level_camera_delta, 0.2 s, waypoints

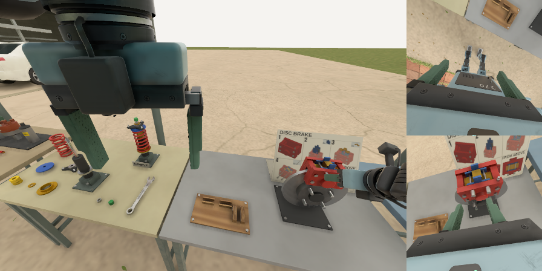R 434 368 318, 14 71 69, 98 0 -20, 52. L -71 121 140, 0 100 0, 100 0 0, 110. Base. Camera 683, 0 54 84, 100 0 0

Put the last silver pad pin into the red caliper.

R496467477500500500508 L500500500 B500500500
